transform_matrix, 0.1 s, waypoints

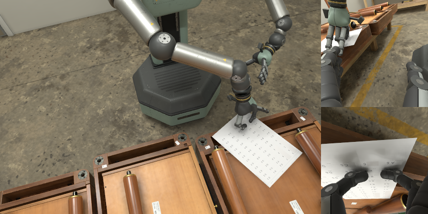R 587 175 105, 33 14 -93, -43 90 -2, 21, tips 0 -20 129, 23 103 129, 0 18 131, -23 103 129. L 344 288 138, 50 -83 -27, -86 -42 -29, 126, tips 0 76 145, 23 -74 147, 0 -74 147, -23 -74 147. Camera 1102 -247 1103, -59 6 -81, 24 96 -10
right matrix: -0.836 -0.434 0.335 0.587 -0.410 0.901 0.144 0.175 -0.364 -0.017 -0.931 0.105; gripper: 0.021; thumb: 0.000 -0.020 0.129; index: 0.023 0.103 0.129; middle: 0.000 0.018 0.131; ring: -0.023 0.103 0.129
left matrix: -0.129 -0.858 0.497 0.344 -0.375 -0.422 -0.825 0.288 0.918 -0.293 -0.267 0.138; gripper: 0.126; thumb: 0.000 0.076 0.145; index: 0.023 -0.074 0.147; middle: 0.000 -0.074 0.147; ring: -0.023 -0.074 0.147

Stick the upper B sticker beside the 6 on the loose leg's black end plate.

right matrix: -0.836 -0.434 0.336 0.587 -0.409 0.901 0.144 0.175 -0.366 -0.017 -0.931 0.099; index: 0.023 0.102 0.130; ring: -0.023 0.102 0.130
left matrix: -0.131 -0.857 0.498 0.344 -0.376 -0.422 -0.825 0.287 0.918 -0.295 -0.267 0.138
